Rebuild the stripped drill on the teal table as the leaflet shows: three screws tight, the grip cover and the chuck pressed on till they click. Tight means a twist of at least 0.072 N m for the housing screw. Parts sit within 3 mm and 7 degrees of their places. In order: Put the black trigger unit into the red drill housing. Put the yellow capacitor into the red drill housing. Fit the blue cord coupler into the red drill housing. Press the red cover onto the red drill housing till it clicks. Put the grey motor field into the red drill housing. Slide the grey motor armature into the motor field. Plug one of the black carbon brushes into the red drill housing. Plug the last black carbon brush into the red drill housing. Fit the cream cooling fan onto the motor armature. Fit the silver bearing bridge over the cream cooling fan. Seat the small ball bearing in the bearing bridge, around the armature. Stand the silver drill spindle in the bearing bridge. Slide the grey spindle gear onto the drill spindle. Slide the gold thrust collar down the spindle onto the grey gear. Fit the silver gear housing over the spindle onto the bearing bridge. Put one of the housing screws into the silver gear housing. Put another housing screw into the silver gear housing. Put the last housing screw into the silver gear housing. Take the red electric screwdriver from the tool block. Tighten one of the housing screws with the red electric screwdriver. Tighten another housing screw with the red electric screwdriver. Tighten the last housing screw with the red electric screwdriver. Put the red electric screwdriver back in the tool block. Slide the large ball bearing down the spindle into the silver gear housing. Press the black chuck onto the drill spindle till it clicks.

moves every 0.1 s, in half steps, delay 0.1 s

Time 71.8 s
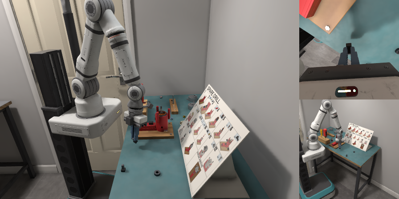C524 R475630430496600495574500433008e446487456

R512502489529492475500
R512502489529492475500
R513502491529492475500
R513502491529492475500
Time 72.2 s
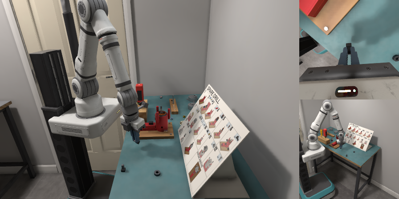C524 R477631428511598513577500437008e442489447

R516506487540490469500
R525510479560486456500
R527520474568484449500
R522532477558486457500
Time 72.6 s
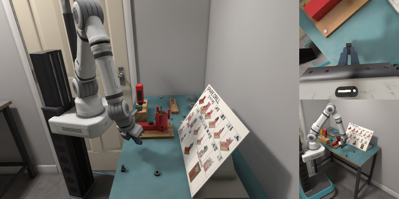C524 R481633424535578552583500444008e442502425

R514536488539490472500
R506532499518496488500
R500522500
R499510503
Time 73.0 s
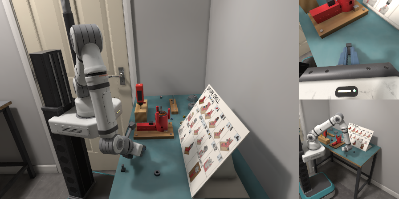C524 R483640422541563566585499448008e444515412

R500502500500500500522
hold
hold
hold
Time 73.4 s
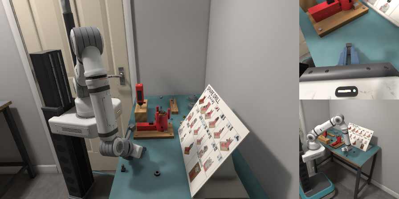C524 R483640422541563566585499448022e444516411

hold
hold
hold
hold
R501498502487500509500
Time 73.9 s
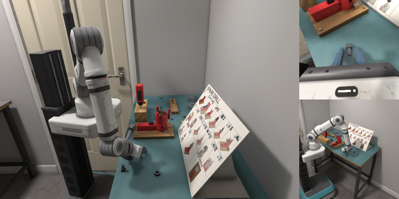C524 R483640422541563566585499448030e444516412

R503498505469500519500
R505496509448500531500
R504498511435500540500
R505498509437500539500
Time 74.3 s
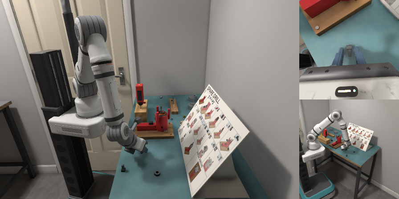C524 R484640424526587542585499448030e448503427

R504500507448500533500
R502500504455500529500
R502500504460500527500
R506500506464500522500
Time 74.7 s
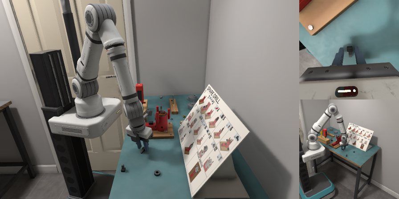C524 R485640425504600507586500448030e453496443

R503504505469500519500
R502504504469502519500
R502502504471502518500
R504502503475500513480
